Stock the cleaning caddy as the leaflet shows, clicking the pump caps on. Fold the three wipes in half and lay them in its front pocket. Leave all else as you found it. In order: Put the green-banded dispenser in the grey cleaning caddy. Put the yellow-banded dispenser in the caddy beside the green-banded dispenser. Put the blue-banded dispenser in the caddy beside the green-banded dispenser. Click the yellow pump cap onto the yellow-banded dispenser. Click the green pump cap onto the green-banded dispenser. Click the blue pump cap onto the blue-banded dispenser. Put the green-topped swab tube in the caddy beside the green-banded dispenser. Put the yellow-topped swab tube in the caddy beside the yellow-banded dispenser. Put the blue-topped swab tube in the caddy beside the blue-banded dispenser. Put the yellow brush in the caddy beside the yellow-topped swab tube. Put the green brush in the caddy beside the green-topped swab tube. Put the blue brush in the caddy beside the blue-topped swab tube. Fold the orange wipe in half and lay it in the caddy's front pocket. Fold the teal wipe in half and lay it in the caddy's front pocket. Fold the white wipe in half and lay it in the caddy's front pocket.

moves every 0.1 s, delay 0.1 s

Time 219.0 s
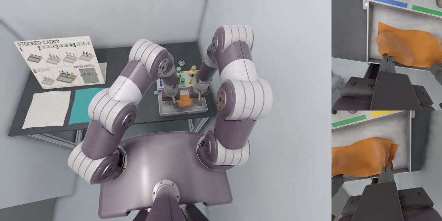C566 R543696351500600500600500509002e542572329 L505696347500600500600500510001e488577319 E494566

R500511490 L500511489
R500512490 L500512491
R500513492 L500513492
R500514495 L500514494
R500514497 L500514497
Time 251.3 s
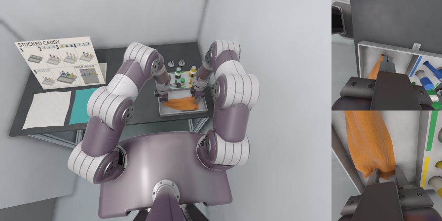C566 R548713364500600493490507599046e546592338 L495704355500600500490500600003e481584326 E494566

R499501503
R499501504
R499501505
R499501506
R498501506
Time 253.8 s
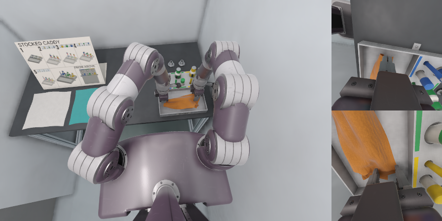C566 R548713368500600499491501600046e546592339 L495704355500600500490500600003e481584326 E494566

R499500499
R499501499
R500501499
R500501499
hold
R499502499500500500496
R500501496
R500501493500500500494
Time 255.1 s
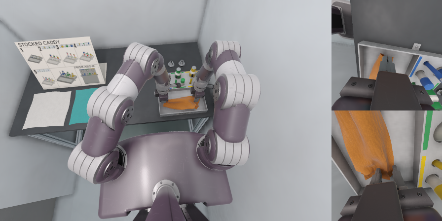C566 R549713365500600499491501600033e546591338 L495704355500600500490500600003e481584326 E494566

R500502491
R500501494
R500501496
hold
hold
R500501498497500500500
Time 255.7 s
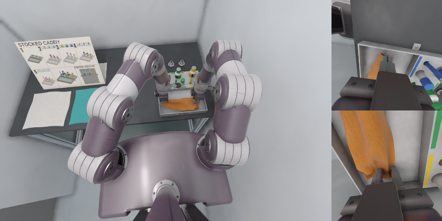C566 R549713362500600499491501600028e546590337 L495704355500600500490500600003e481584326 E494566

R499500498492500500500
R499499499488500499495
R499499501486500498500
R499501501488500499496
R499502501493500500500
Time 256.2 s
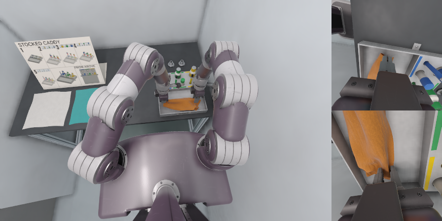C566 R549713362502599484491516598023e545594340 L495704356500600500490500600003e481584326 E494566

R499502501497500500496
R499502501
R499502502499499500493
R499502504500499500493
R499501504500500500500
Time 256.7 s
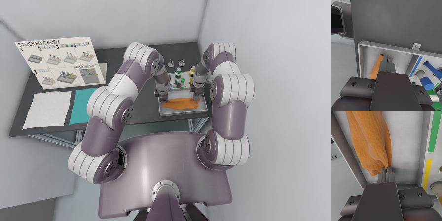C566 R549713363502597477491523597005e545597342 L495704356500600500490500600003e481584326 E494566

hold
hold
hold
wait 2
R499501498504500500509
R500501496509500501500
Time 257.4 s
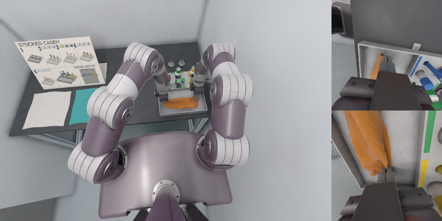C566 R549713365502597477491524597005e545597342 L495704356500600500490500600003e481584326 E494566

R500502494513500501500
R500503495515500501500
R500502496512500501506
R500500495506500501500
R500500495501500500506
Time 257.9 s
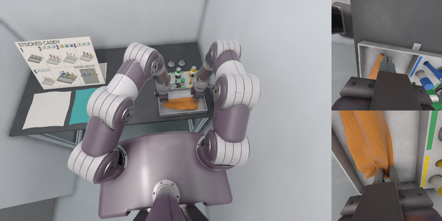C566 R549713364500600498491502600020e546591338 L495704356500600500490500600003e481584326 E494566

R500501495500500500500
R500501495500500500506
R500501495
R499500496
hold
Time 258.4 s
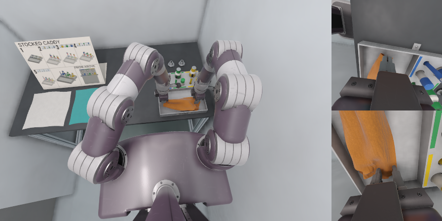C566 R549713362500600500491500600031e547590337 L495704355500600500490500600003e481584326 E494566

hold
hold
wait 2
R499501499500500500505
R499501501
R499500502500500500506
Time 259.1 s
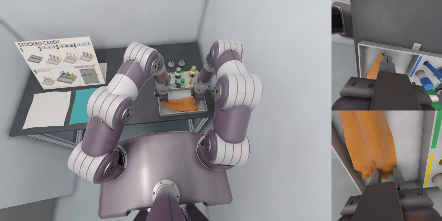C566 R549713362500600499491501600036e546590337 L495704355500600500490500600003e481584326 E494566

R499500503
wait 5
R499501500
hold
hold
R500501498500500500495
R500501497
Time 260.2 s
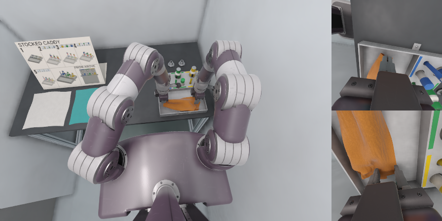C566 R549713363500600499491501600042e546591338 L495704356500600500490500600003e481584326 E494566

R499501497501500500495
R499501496
R500501495500500500495
R500501495
R500501496500500500495
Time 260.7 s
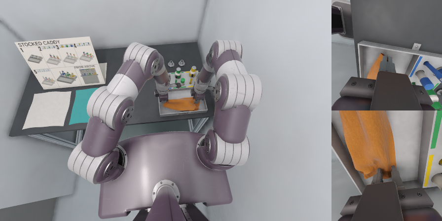C566 R549713362500600499491501600027e546590337 L495704356500600500490500600003e481584326 E494566

R500501496
R499501497
R499501497
hold
hold
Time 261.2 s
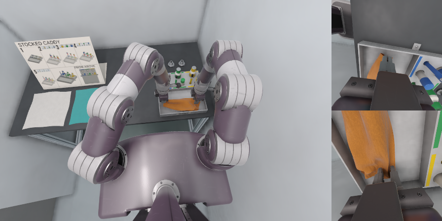C566 R549713360500600499491501600022e546590337 L495704355500600500490500600003e481584326 E494566

R500501498501500501500
R499500498507500501500
R499499498513500502496
R499499497515500502500
R500500497515500501496
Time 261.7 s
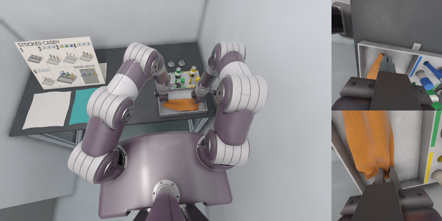C566 R549713360499599512491488599018e547589333 L495704355500600500490500600003e481584326 E494566

R499501496513500501500
R499502497508500501500
hold
hold
hold
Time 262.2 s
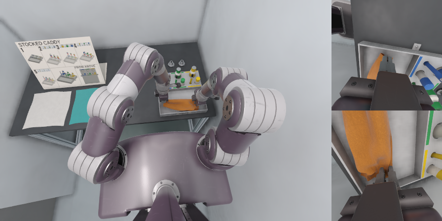C566 R549712360498596527491473596013e547594314 L495704356500600500490500600003e481585326 E494566

hold
R499502498501499500493
R499502497500499501493
R499502497500500501500
R500502496
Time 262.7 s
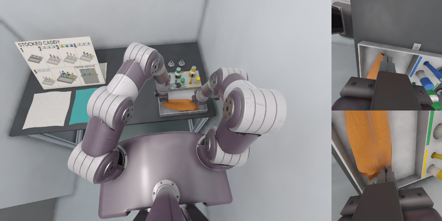C566 R549712359497596527491473596006e547594313 L495704356500600500490500600003e481584326 E494566

hold
R499502498500500500490
hold
hold
hold
R499499499498500500500 L499497499
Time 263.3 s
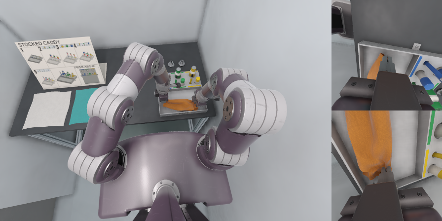C566 R549712359497596527491473596002e547594313 L495704356500600500490500600003e481584326 E494566

R499495500497500500500 L500495499
R499491502495500499500 L500493500
R498487502494500499500 L499491499
R498485501493500499500 L499489499
R499483501492499499500 L499488499
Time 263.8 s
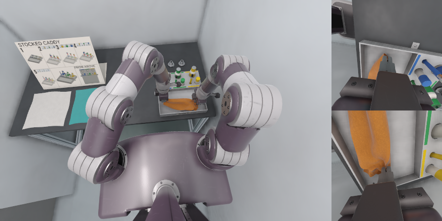C566 R549709359498598521491479597002e547588322 L495701356500600500490500600003e480582325 E494566

R499482500492499499500 L499489499
R499482500494500500500 L500489499
R499484501495500500500 L500490499
R499487499496500499500 L500492499
R498490496497500499500 L499493499
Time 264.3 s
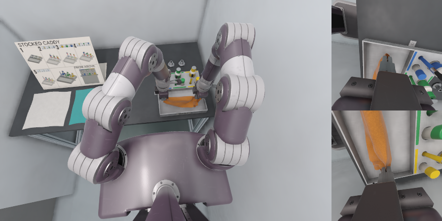C566 R549700361499600509490491599002e547574337 L495695355500600500490500600003e480577323 E494566

R499488498497500499500 L499493498
R500485499496500499500 L499492498
R500485499495500499500 L499491499
R499487499 L499492500
R499490500498500500500 L499495499
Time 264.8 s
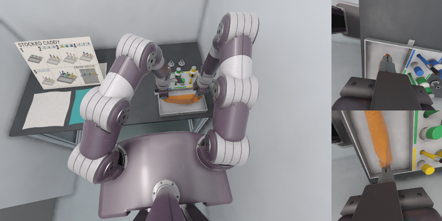C566 R548693360500600502490498599002e546569337 L495691355500600500490500600003e479574322 E494566

hold
R499498499 L500499499
hold
hold
hold
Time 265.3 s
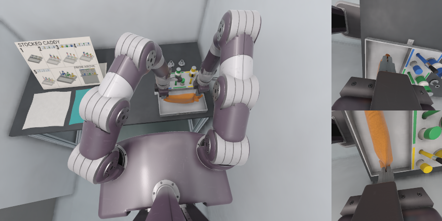C566 R548691360500600500490500600002e546567336 L495690356500600500490500600003e479573322 E494566

hold
L498499499
L496499499
L494499498
L493499498
L493499499
L494499499
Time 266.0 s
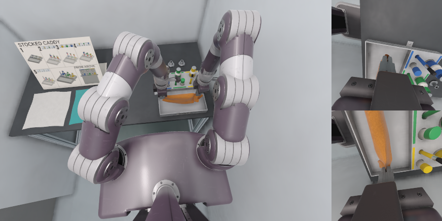C566 R548691360500600500490500600002e546567336 L493690355500600500490500600003e478573322 E494566

L495499499
L495499498
L495500498
L495500499
L496499499
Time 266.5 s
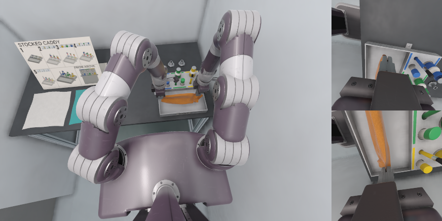C566 R548691360500600500490500600002e546567336 L491690355500600500490500600003e476572322 E494566

L497499498
hold
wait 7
L497499499
L496499499
L496499498
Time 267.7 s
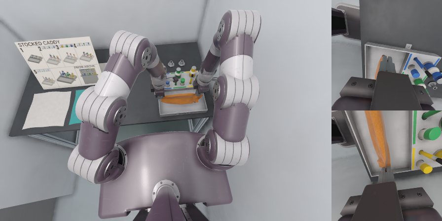C566 R548691360500600500490500600002e546567336 L490690355500600500490500600003e476572322 E494566

L496500498
L495500498
L495499498
L495499498
hold
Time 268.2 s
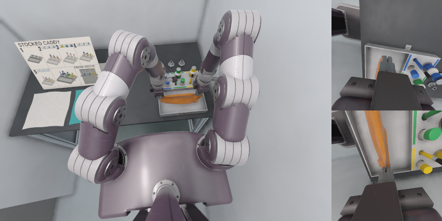C566 R548691360499600500490500600002e546567336 L489690355501600500490500600003e475572322 E494566

L496499498
hold
hold
hold
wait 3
R502500500 L500501498
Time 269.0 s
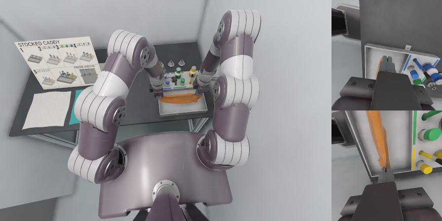C566 R548691360499600500490500600002e546567336 L489690355501600500490500600003e475572322 E494566

R502502500 L505501499
R503504500 L510501499
R503506500 L514502499
R501505499 L513502500
R500503499 L510500500
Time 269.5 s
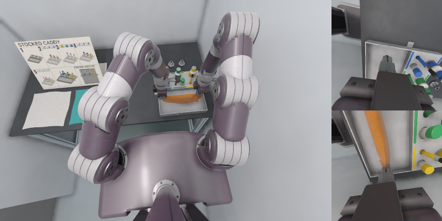C566 R549693361500600500490500600002e547569337 L494691355500600500490500600003e478573322 E494566

hold
L501500499
hold
L499499499
hold
R499499499500500500528
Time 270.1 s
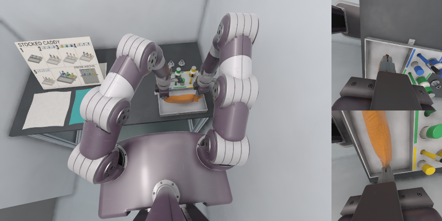C566 R549694361500600500490500600002e547570338 L496691355500600500490500600003e480574322 E494566

hold
hold
hold
R499499499500500500520
hold
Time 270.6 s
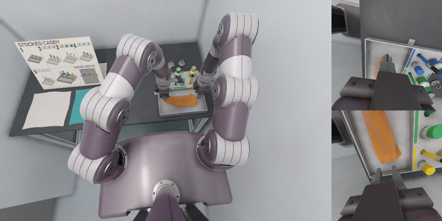C566 R549694361500600500490500600044e547570338 L496691355500600500490500600003e480574322 E494566

hold
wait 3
R500497499 L499494499
R500496499 L499488500
R499494499 L499481500
R499493499 L498476500
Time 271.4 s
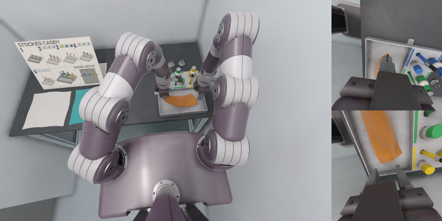C566 R549693361500600500490500600050e547569337 L496689355500600500490500600003e479573321 E494566

R499491499 L498470501
R499490499 L498465502
R498489499 L494464502500502500500
R498489499 L490465504500504500500
R499489498 L484468506500508500500
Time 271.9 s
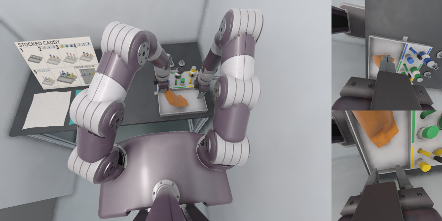C566 R549689361500600500490500600050e546566335 L494672357500600500492500600003e475561316 E494566

R499489499 L480470508500511500500
R499489499 L478471508499511500500
R498489499 L477472508499511500500
R498489499 L476475509500512501500
R498490498 L474480509500513501500
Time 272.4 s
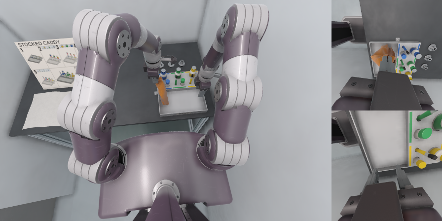C566 R548683361500600500490500600050e546561332 L484656361501600500510500600003e467552311 E494566

R498490498 L473485509500515500500
R497490499 L471490509500515500500
R496490499 L470493509500515501500
R496490499 L470493509500515501500
R496490499 L471493509500515500500
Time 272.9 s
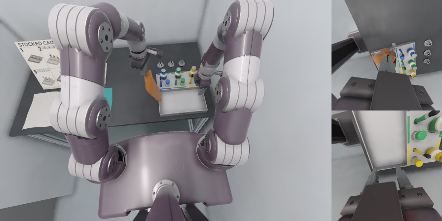C566 R547678360500600500490500600050e545557329 L469649367501600500537500593002e459550311 E494566

R496490498 L471493508500515500500
R496491498 L474494508501513500500
R497493499 L479495506501511501500
R498495499 L485496504500508501500
R498496499 L490497503500506500500
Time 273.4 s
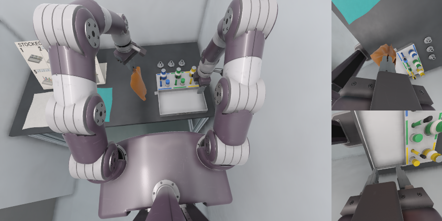C566 R546673360500600500490500600050e544554327 L455646372501600500560499580002e452550313 E494566

L495498501
hold
L499499498500500501500
hold
hold
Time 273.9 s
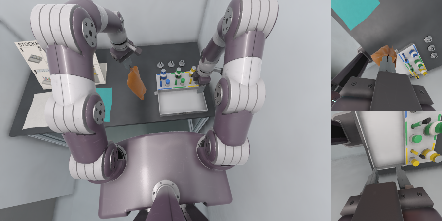C566 R545672360500600500490500600050e544554326 L452645373501600500564500577002e450551313 E494566

hold
hold
L500499499
L501500499
hold
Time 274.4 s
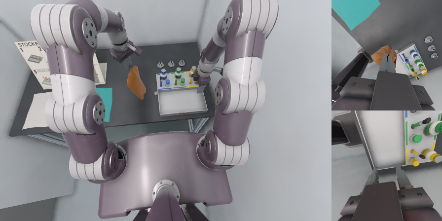C566 R545672360500600500490500600050e544554326 L452645373500600500564500577002e451551313 E494566

L500499499
hold
hold
hold
hold
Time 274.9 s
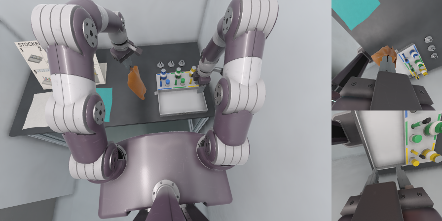C566 R545672360500600500490500600050e544554326 L452645373500600500564500577002e451551313 E494566

hold
hold
L500499498500503500500
L500499498500506500500
L500499497500510500500
L500499497500512499500
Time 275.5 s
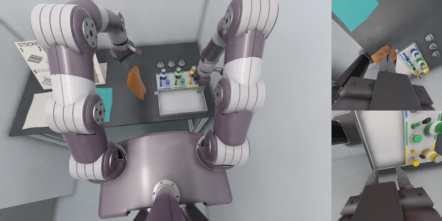C566 R545672360500600500490500600050e544554326 L452645373500600500569500573002e451551313 E494566

L500499496500515499500
L499499496500517500500
L500499496500517500500
L500499496500517500500
L500499496500518500500
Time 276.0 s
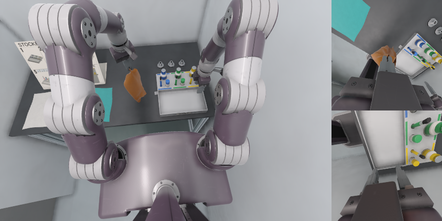C566 R545672360500600500490500600050e544554326 L453645371501600499587500549002e450550313 E494566

L500499496500518500500
L500499496500517500500
L500499496500517500500
L500499496500517500500
L500499496500517500500
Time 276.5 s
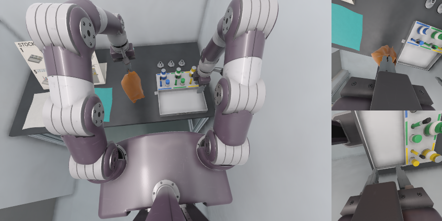C566 R545672360500600500490500600050e544554326 L453645369500600499599500517002e451549311 E494566

L500499496500517500500
L500499496500517500500
L500499496500517500500
L500499496500518500500
L500499495500518500500
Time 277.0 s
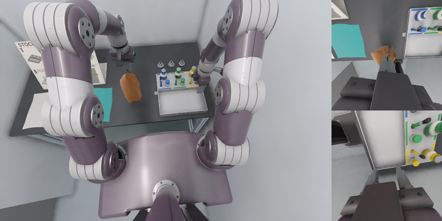C566 R545672360500600500490500600050e544554326 L453645368500600499599500487002e451548310 E494566

L500499495500517500500
L500499496500517500500
L500499497500517500500
L500499497500517500500
L500499496500517500500
